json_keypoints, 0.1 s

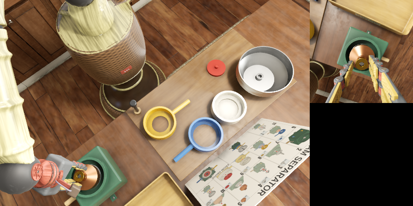R 568 -356 219, -1 0 -100, 51 -86 -1, 42. Camera 764 -96 939, -34 10 -94, 54 83 -11
{"arm": {"points": [568.9, -357.0, 339.2, 552.5, -329.8, 219.5, 583.7, -383.0, 219.0]}}

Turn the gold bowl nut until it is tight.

{"arm": {"points": [569.5, -359.8, 339.5, 542.1, -343.0, 219.9, 595.5, -374.0, 219.2]}}
